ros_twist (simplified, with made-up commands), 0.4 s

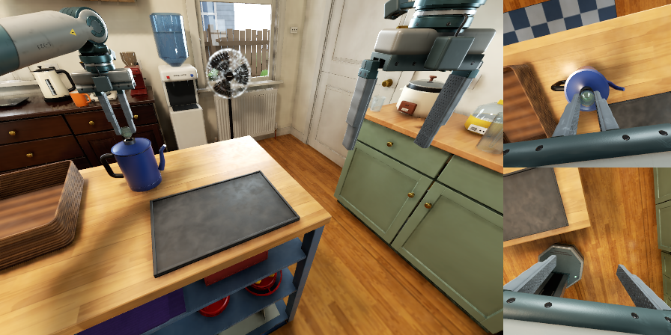R 449 -267 300, 0 0 -100, 0 -100 0, 128. L 729 354 211, 0 0 -100, 30 -96 0, 30. Base. Camera 143 -5 466, 81 -4 -58, -5 -100 0

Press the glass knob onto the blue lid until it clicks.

right_twist: {linear: {x: 0.000, y: 0.000, z: 0.000}, angular: {x: 0.00, y: 0.00, z: 0.00}}
right_gripper: {position: 0.128}
left_twist: {linear: {x: 0.001, y: 0.000, z: -0.053}, angular: {x: 0.00, y: 0.00, z: 0.00}}
left_gripper: {position: 0.020}
cmd_vel: {linear: {x: 0.000, y: 0.000}, angular: {z: 0.000}}
